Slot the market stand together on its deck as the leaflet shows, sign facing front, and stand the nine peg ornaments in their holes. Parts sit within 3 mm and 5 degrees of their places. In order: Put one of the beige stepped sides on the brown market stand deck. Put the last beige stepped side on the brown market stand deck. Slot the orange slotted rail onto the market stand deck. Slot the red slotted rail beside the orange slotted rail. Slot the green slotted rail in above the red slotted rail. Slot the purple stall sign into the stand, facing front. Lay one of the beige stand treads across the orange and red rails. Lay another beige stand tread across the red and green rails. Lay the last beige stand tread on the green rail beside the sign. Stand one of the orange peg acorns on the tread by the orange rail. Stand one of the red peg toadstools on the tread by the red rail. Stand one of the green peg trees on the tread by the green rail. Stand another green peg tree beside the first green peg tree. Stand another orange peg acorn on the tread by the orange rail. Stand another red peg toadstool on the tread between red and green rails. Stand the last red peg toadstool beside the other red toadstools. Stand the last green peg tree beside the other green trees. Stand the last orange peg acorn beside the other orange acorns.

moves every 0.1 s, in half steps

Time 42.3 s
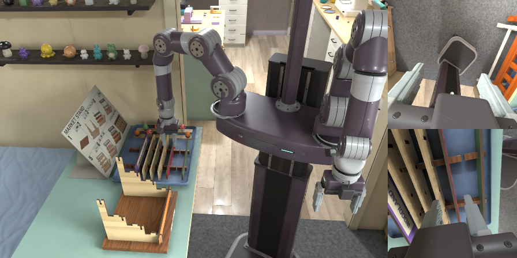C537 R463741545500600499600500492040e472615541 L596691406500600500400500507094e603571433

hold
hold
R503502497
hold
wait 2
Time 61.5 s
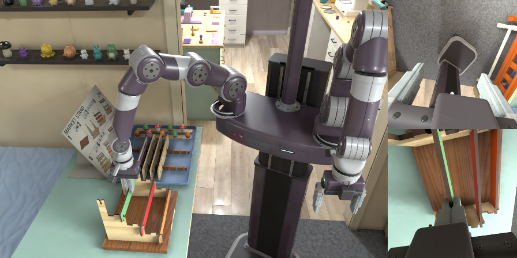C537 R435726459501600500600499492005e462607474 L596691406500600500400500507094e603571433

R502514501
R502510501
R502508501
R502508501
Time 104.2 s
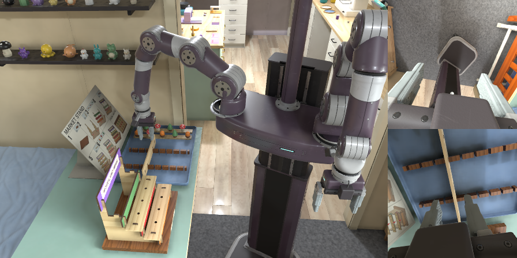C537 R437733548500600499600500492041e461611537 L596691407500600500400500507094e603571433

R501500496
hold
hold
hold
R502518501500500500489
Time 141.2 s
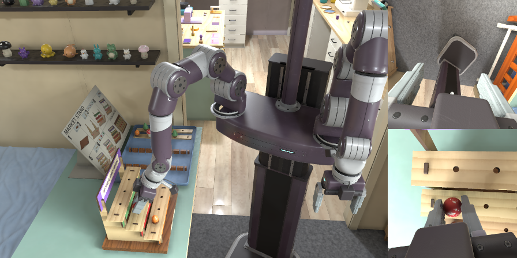C537 R442730442454589493486500599031e481611458 L596691406500600500400500507094e603570433

hold
R501500503
hold
hold
R501508503501500503500
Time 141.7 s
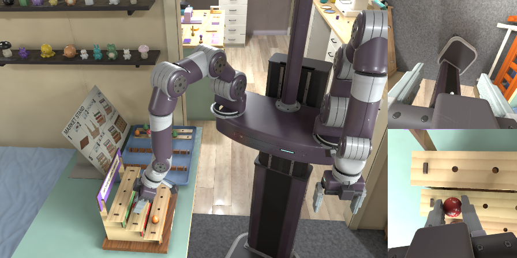C537 R443730443454589493486500599031e481611458 L596691406500600500400500507094e603570433

R501516503
R499518502499500502500
R500514500
R501510503
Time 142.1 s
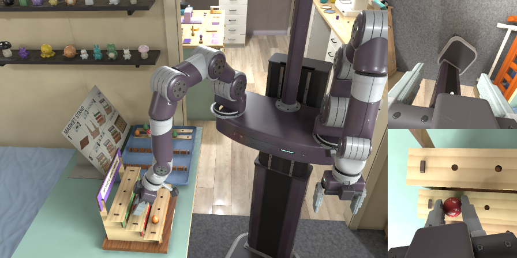C537 R442733443453588494486500599031e480614457 L596691406500600500400500507094e603570433

R501510503
hold
hold
hold
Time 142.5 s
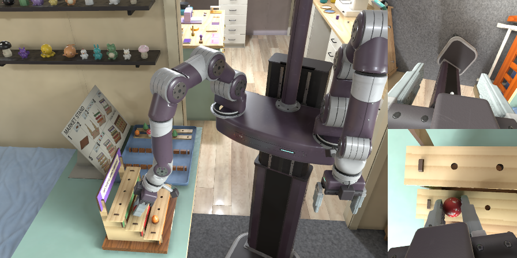C537 R442734443453588494486500599031e480615457 L596691406500600500400500507094e603570433

R501502503500500500512
hold
R502502501
hold
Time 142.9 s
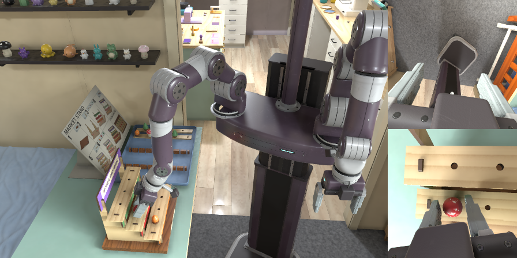C537 R442734443453588494486500599043e480616457 L596691406500600500400500507094e603570433

R501492503
R501466503
R502442511500502500500
R507430534500508500500
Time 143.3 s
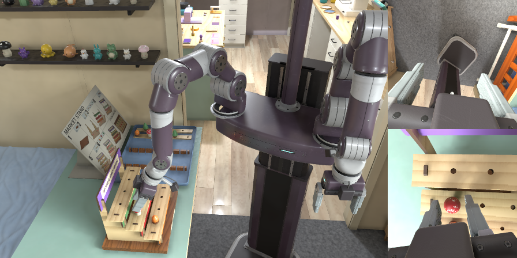C537 R443725444453588494487500599043e481609459 L596692406500600500400500507094e603570433

R509438560501516503500
R512474589501524503500
R514508608502530501503
R515522613502532501500
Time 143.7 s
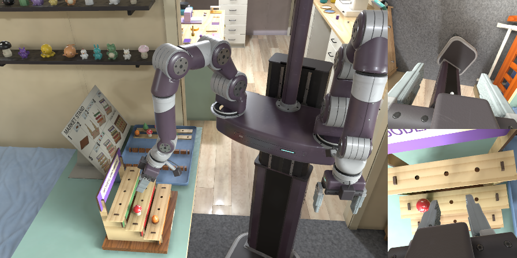C537 R445721464452588503506499600046e482601467 L596691406500600500400500507094e603570433

R514524615501532503500
R516524615503532503500
R518524614503532503500
R518524614501532503500
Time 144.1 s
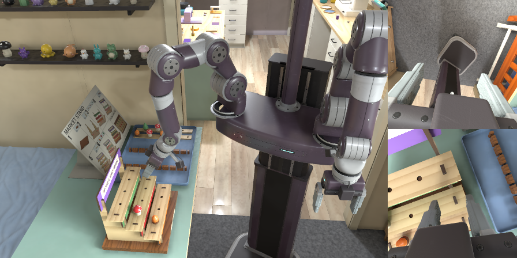C537 R448725488452587515528499596046e476606477 L596691406500600500400500507094e603570432

R518524614501532503500
R518524616504532501500
R518524614504532501500
R518524614503532503500
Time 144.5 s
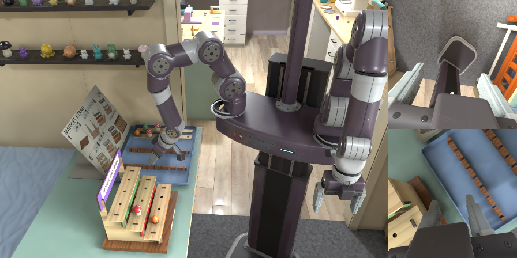C537 R451730509456586525547498588046e469611492 L596691406500600500400500507094e603570432

R518524614503530503503
R521522613503530503500
R521522613501532503500
R520522615502532501500
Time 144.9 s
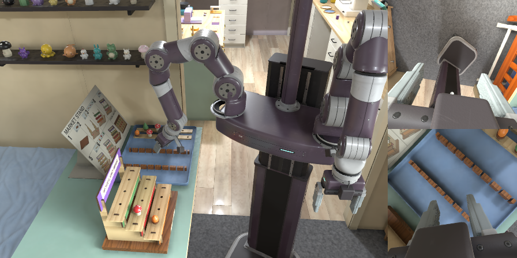C537 R456735536462585536568499573049e467617514 L596691406500600500400500507094e603570432

R521522613504532501500
R521522613504532501500
R520522610504532501500
R522522611503532503500
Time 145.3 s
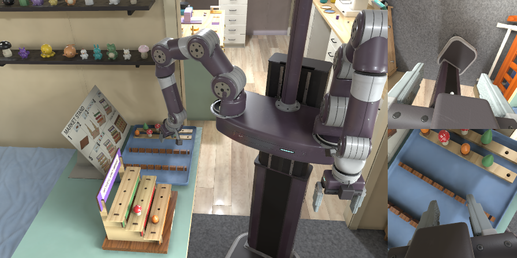C537 R459740560471584545583499556049e470622534 L596691406500600500400500507094e603570432

R522522611503532503503
R522522611502532501500
R521522606502530501500
R520520602504528501500
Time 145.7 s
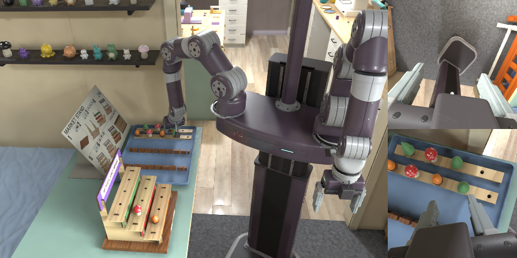C537 R463745583480584551593500536052e477627550 L596691407500600500400500507094e603570432

R519520582504524501500
R511522548502516501500
R506520521
hold
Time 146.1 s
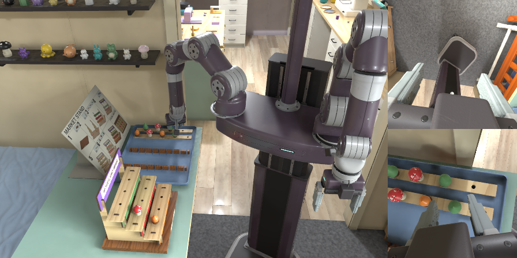C537 R465749593485583553596500527052e479632556 L596691407500600500400500507094e603570432

hold
hold
R501502498
R501508498500502500492
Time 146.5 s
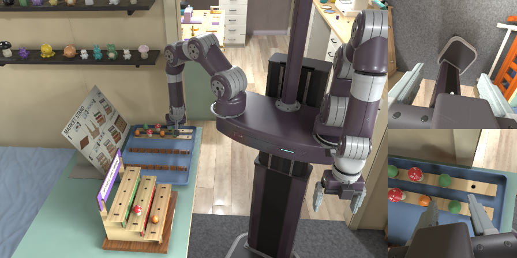C537 R465749593485583554596500527052e479632556 L596691407500600500400500507094e603570432

R501524498
R501540498500500500491
R501548498
R501546498
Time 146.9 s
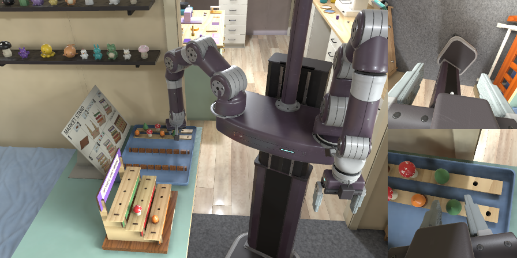C537 R465758593486583554596499526041e479639557 L596691407500600500400500507094e603570433

R501536498
R503520499
R503508497
hold
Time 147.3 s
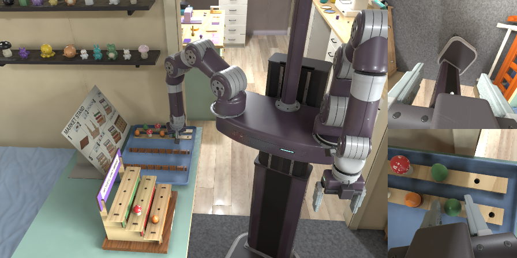C537 R465761593486583554596500527041e479645557 L596691407500600500400500507094e603570432

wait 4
R501502498
hold
hold
R501500498500500500460
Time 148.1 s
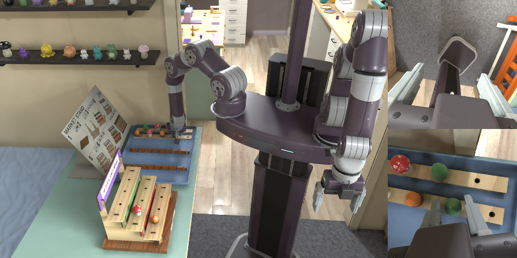C537 R465762593486583554596500527036e478645557 L596691407500600500400500507094e603570433

hold
hold
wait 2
R501482496
R501458490502496501500
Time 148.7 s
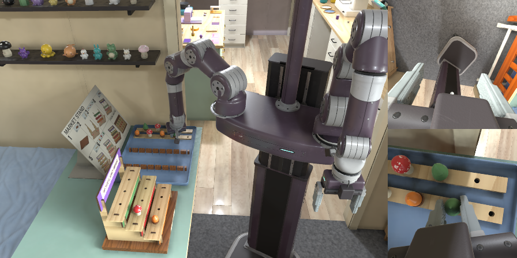C537 R465760592485583554596500527028e478643556 L596691407500600500400500507094e603570433

R497450459500488500500
R490456423500478500500
R488464403500472500500
R487468394500470500500
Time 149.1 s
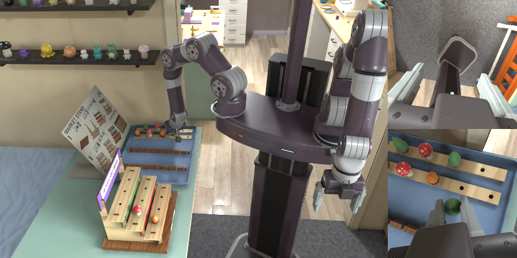C537 R464750579478583552592499540028e476633549 L596691407500600500400500507094e603570432

R485472394498470499500
R488472392498468499500
R488472392499468502500
R488472392499468502500
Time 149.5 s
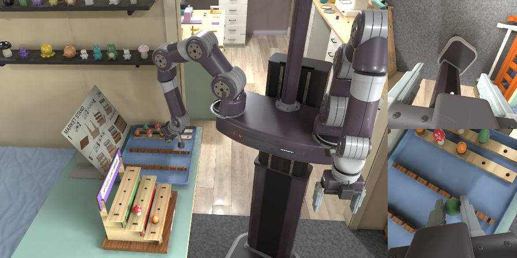C537 R460742556467583545580499560028e470626534 L596691407500600500400500507094e602570433

R488474392498470499500
R488474392498470499500
R490472393498468499500
R490472391498468499500
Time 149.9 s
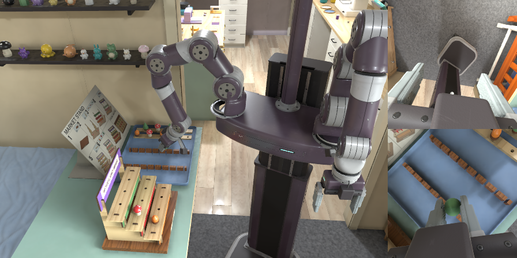C537 R458736533458583537565499576028e467621514 L596691406500600500400500507094e602570433

R490472391497468501500
R490472393497468501500
R488470392498468499500
R487470394500468500500e528460412
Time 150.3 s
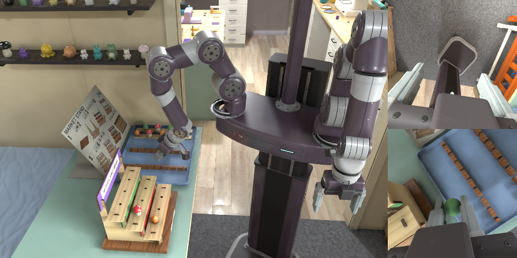C537 R455730513451583527548500588028e471613491 L596691406500600500400500507094e602570433

R483472395500468500500e528462425 Le503496503
R476472395498468499500
R469472397498470499500
R466472400498470499500
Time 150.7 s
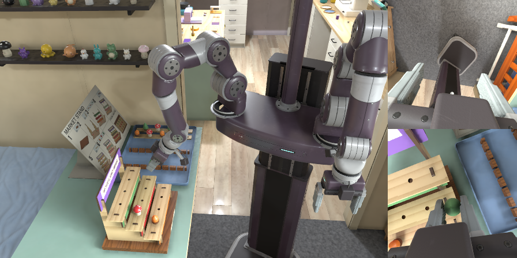C537 R449722487446583514524499597028e477606477 L596691406500600500400500507094e602570433

R461472402498470499500
R455470402500470500500
R452472406500472500500
R451472407498472499500
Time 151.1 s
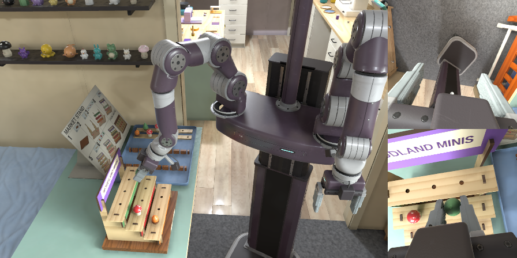C537 R440716466445583503503499600028e480600471 L596691406500600500400500507094e602570433

R447472406498470499500
R448476411498472499500
R458502425500476500500
R470534445500484500500
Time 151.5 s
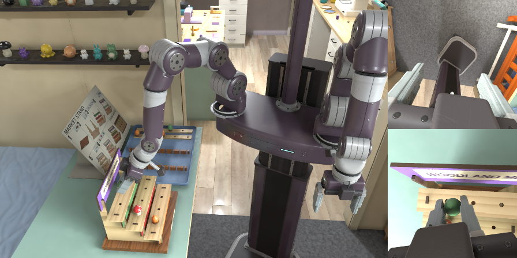C537 R429713447446584492484499599028e479599467 L596691406500600500400500507094e603570433

R484544471497490501500
R494538492
R502522501
R503508503
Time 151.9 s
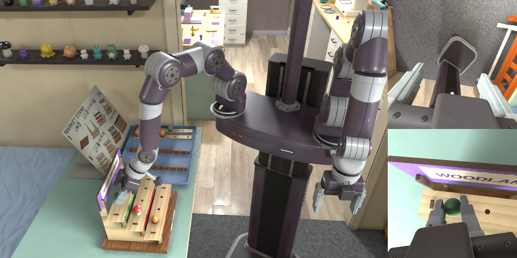C537 R427720443446583489479500598028e476607465 L596691406500600500400500507094e603570433

hold
hold
hold
hold
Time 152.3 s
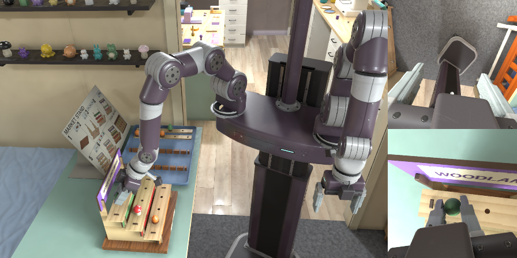C537 R427720443446583488479500598028e476607465 L596691406500600500400500507094e603570433

hold
R503502505
hold
hold
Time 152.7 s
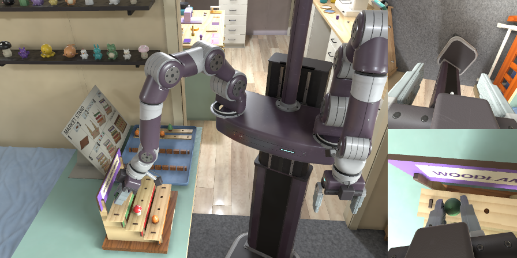C537 R427721444446583488479500598028e476607465 L596691406500600500400500507094e603570433

hold
R502504501
R502508501
R502510501
R501510503
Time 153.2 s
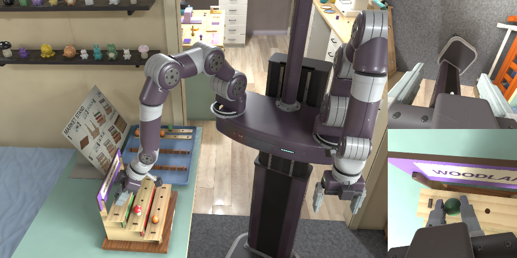C537 R427722444446583489479500598028e476608465 L596691406500600500400500507094e603570433

R501510503
R501510503
R502510501
R502510501
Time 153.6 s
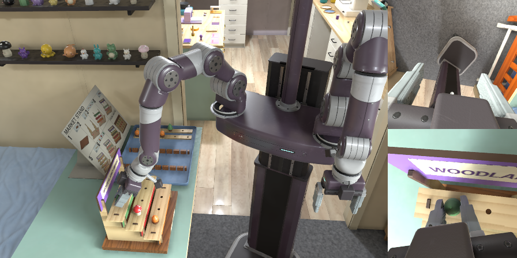C537 R427724444446583489480500598028e475610464 L596691406500600500400500507094e603570433

hold
hold
R501502503500500500513
hold
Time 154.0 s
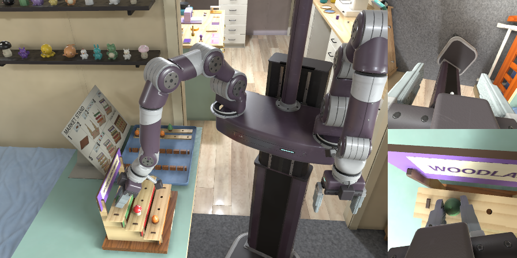C537 R427724444446583489479500598028e475610464 L596691406500600500400500507094e603570433

hold
R502502501
R502498501
R503476503
